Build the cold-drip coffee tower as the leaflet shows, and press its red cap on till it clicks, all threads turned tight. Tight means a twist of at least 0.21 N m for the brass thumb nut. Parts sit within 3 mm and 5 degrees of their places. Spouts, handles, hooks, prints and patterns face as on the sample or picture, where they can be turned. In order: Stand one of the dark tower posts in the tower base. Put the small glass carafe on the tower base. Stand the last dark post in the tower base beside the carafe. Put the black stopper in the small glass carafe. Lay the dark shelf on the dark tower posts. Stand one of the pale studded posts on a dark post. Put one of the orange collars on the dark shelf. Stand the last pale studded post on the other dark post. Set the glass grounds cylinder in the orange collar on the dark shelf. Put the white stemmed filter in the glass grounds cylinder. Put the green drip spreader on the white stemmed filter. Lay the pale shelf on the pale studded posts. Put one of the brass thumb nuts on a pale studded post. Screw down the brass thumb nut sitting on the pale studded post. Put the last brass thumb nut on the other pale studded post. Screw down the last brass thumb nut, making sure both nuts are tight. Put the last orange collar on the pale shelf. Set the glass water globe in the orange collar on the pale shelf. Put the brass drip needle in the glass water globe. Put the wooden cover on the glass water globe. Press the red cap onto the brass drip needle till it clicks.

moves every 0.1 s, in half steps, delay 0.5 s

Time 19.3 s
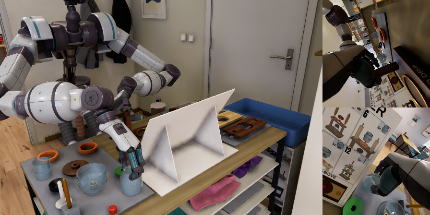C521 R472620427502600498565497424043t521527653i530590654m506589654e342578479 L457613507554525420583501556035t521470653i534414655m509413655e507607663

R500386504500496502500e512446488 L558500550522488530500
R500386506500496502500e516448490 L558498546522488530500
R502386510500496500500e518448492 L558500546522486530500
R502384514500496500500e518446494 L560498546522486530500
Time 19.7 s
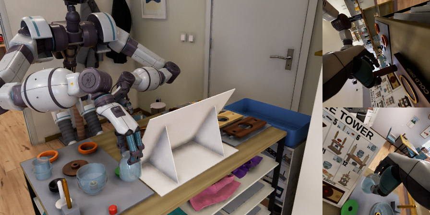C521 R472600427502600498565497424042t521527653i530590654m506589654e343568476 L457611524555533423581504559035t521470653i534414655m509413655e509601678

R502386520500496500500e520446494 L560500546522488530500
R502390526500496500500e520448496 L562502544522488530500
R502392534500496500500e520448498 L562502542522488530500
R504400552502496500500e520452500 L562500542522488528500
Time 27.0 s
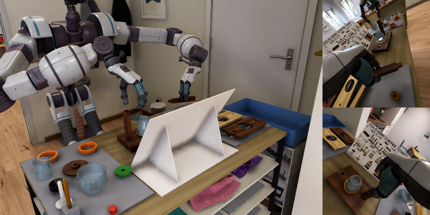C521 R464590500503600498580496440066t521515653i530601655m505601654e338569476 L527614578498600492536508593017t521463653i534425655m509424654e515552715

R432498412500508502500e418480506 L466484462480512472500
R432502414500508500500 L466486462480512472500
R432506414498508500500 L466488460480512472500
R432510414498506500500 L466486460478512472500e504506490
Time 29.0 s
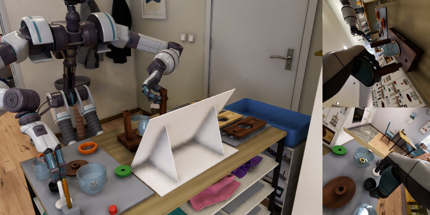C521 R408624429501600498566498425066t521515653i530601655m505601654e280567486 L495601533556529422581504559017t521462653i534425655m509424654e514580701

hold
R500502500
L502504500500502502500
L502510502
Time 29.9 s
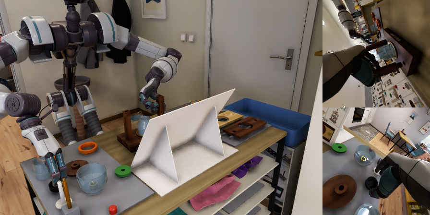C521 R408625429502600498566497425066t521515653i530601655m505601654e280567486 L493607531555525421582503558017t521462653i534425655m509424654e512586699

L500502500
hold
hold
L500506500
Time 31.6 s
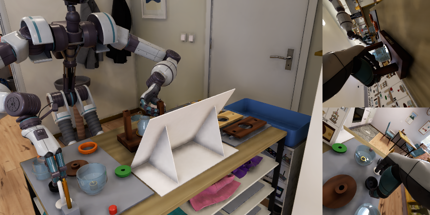C521 R408625429502600498566497425066t521515653i530601655m505601654e280566486 L493614531554525420582504557017t520462652i534425655m508424654e510590700

R502504498 Lt507473491i498515495m500513494
R502520498 L502508500t502491498i499505499m500504499
R502540498500502500500 L500502500500500500500t499500500i500499500m499500500
R502546498 Lt500501500m499499500
R502538500t500503500i500498500m500498500 Li500499500
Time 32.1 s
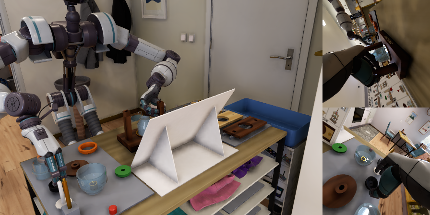C521 R408625429502600498566497425066t521515653i530601655m505601654e280566486 L493614531554525420582504557017t518462652i534425655m508424654e509591700

R500524500t500506500i500495500m500495500 L500500500t501500500m500499500
Rt500509500i500491500m500492500 Lt501502500i500497500m500497500
R500502500t500511500i500490500m500490500 Lt502506499i500491499m501493499
Rt500499500i500499500m501500500 L500500500t503507500i500491500m501493500
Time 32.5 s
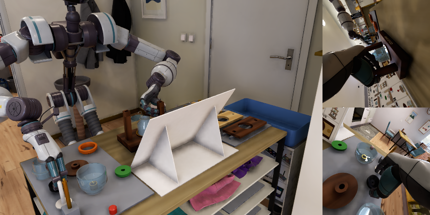C521 R408632429502600498565497424066t521515653i530601655m505601654e281569486 L493615531554525420582504557021t518465653i534424655m508423655e509591700

Rt500504500i500498500m500501500 Lt502504500i500494500
Rt501511498i500493499m500499499 Lt501500501
Rt501518497i500489498m500495499
Ri499489498 Lt501499500
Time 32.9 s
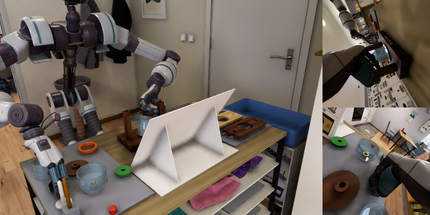C521 R408635429502600498565497424053t521521653i530595655m505595654e281570486 L493614531554525420582504557025t518466653i534422655m508420654e509591700

R500498500t502518497i499485498m500493499 L498500502
R500486500 L488496516
R500468500 L476492536t500502500i500498500m500498500
R500442502 L462486564500498502500t500505500i500495500m500494500
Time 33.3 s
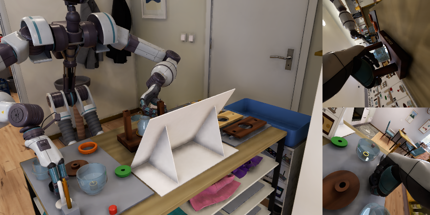C521 R408635429502600498565497424049t521524653i530594655m506593654e281570486 L493614531554525420582504557036t521471653i534414655m509415654e509591700

R502422504 L456484582500494506500t500508500i500492500m500491500
R506410508e502470492 L472486584502488512500t500510500i500490500m500490500e468482576
R512406514e506468490 L496492576504480520500t500511500i500489500m500489500e470480570
R520404524 L530498548504476524500t500511500i500489500m500489500
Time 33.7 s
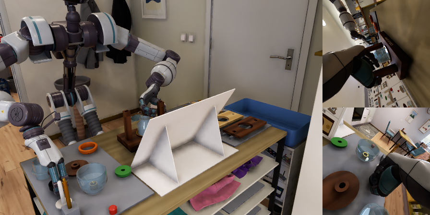C521 R409632428502600498565497424048t521524653i530593655m505592654e281569486 L491614534554525420582503557036t521471653i534414655m509414655e508590703

R528408534 L558504516504474526500t500511500i500489500m500489500
R540412546 L576502494504472528500t500511500i500489500m500489500
R548422556 L578504486504472528500t500512500i500489500m500489500
R554434564 L578502484504472528500t500512500i500490500m500489500
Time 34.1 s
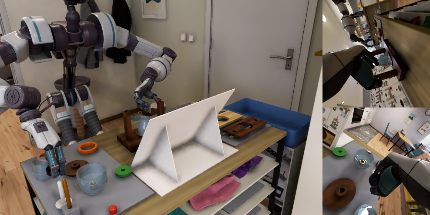C521 R410614430502600497565497424048t521524653i530593655m505592654e280563485 L485611552558531425576510564059t521481653i534402655m509402655e502586719

R558444572e556496478 L578502484504472528500t500510500i500491500m500491500
R562458578e562498478 L578502482504472528500
R564468582e568502480 L576502480504472528500
R566478584502502500500e574510482 L576502480504472526500
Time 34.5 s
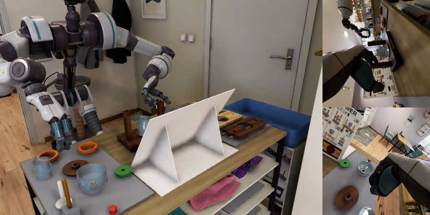C521 R416597438502600498565497424048t521524653i530593655m505592654e284561483 L497612554563544436562520576083t521493653i534389655m509390655e501587720

R568484584e580510484 L578500478504474526500
R568494586e584514486 L578502478504474528500
R568496584e588516490 L578500478504472528500
R568502586e588516492 L576504478504472528500
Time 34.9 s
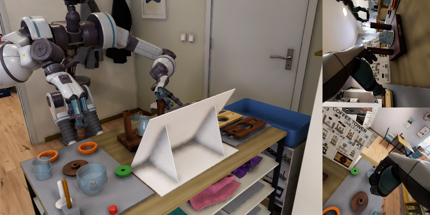C521 R430586456502600498565497424048t521524653i530593655m505592654e299561478 L516614550563561452537529588106t521505653i534379655m509379655e503591713

R568504586e592514496 L578500478504472526500
R568508586e594514500 L578502478504474526500
R568510584e592516504 L578502478504474528500
R568518584e594518510 L580504478504472528500
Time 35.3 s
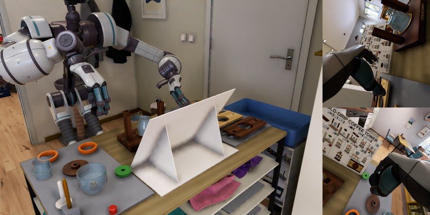C521 R442583472502600498564497423048t521524653i530593655m505592654e312562475 L530614547558573465517532593106t521505653i534379655m509379655e505593706

R566524584e592522514 L580504478504472526500
R564534582e590526520 L578504476504474526500
R560544576500500498500e580530524 L578504478504472526500
R552560564e560536524 L580504478504472526500
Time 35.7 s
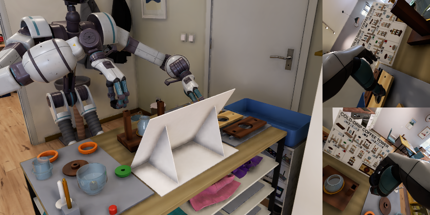C521 R458585492502600498564497423048t521524653i530593655m505592654e336566475 L548616542546586479488529595106t521505653i534379655m509379655e509596691

R540574550e542540524 L580508478504472526500
R524570530e520536518 L580508478504472526500
R510556514 L582508478504474526500
R500534504 L586512478504476524500
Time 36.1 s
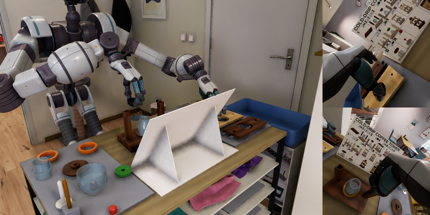C521 R472592509502600498564497423048t521524653i530593655m505592654e355571479 L564617538530595490464521591106t521505653i534379655m509379655e512597676

L592518476504478520500
L576526480502484512500
L550530488502492504500
L524524496
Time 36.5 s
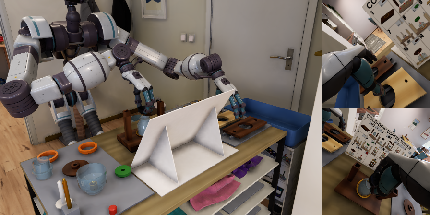C521 R478606517502600498564497423048t521524653i530593655m505592654e361579483 L580619534510599497444509583106t521505653i534379655m509379655e514595659

hold
L502500502
hold
hold
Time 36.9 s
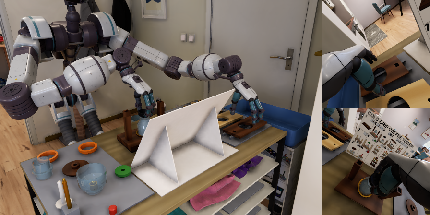C521 R478607516503600498564497423048t521524653i530593655m505592654e360580483 L595624530498600499435499576106t521505653i534379655m509379655e516591643

R502504500
R500506498
R500508498502500498500
R500508498
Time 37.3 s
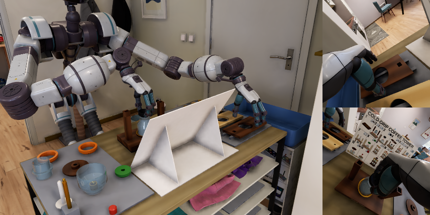C521 R478607517503600498564497424048t521524653i530593655m505592654e360580483 L596625530500600500435500576106t521505653i534379655m509379655e515591643

R500508500
R500508500
R500510500
R500512500
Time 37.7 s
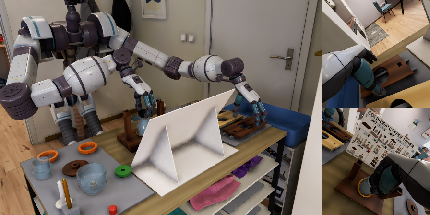C521 R478608516503600498564497424048t521524653i530593655m505592654e359580483 L596625530500600500435500576106t521505653i534379655m509379655e515591643

R500510500
R500512500
R500514500
R500516500
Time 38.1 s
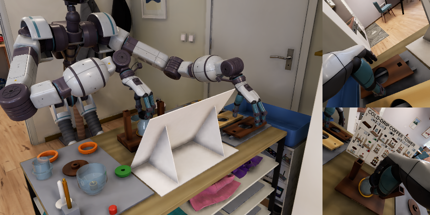C521 R478610516504600499564497424048t521524653i530593655m505592654e359582483 L596625530500600500435500576106t521505653i534379655m509379655e515591643

hold
hold
hold
R500508500 L500504498
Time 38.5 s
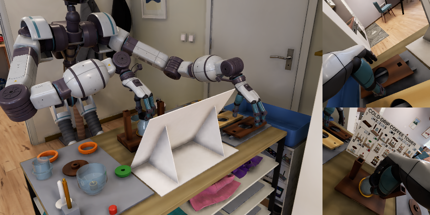C521 R478612516504600499564496423048t521524653i530593655m505592654e358582484 L596625530500600500435500576106t521505653i534379655m509379655e515591643

L500510498
L500514498
L502514498
L502512498
L500512498
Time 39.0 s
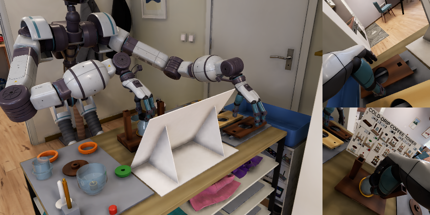C521 R478612516504600499564496423048t521524653i530593655m505592654e358583484 L596625530500600499435500576106t521505653i534379655m509379655e515591643

L500512498
L500512498
L500512498
L500512500
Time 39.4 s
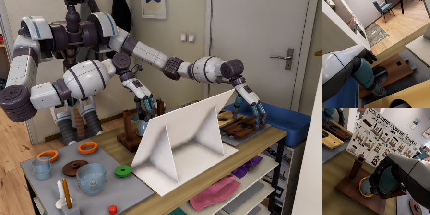C521 R478612516504600499564496423048t521524653i530593655m505592654e358583484 L596628529500600499435500576106t521505653i534379655m509379655e515592642

L500510500
L502508500
L500510500
L500510500
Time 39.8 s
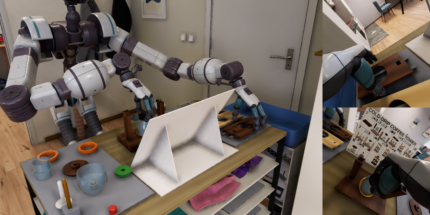C521 R478612516504600499564496423048t521524653i530593655m505592654e358583484 L596630529500600500435500576106t521505653i534379655m509379655e514593642

L500510498
L502508498
L500508498
hold
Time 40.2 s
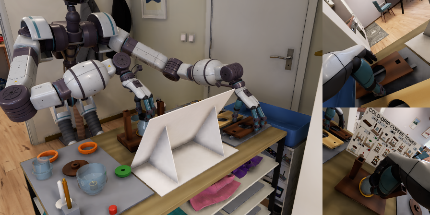C521 R478612516504600499564496423048t521524653i530593655m505592654e358583484 L596632529500600500435500576106t521505653i534379655m509379655e514593642

hold
hold
R500504500500498500500t501509499i500493499m500497500 L500504502
R500502500500496500500t499500500i500499500m500499500 L500508504t501498500m500501500
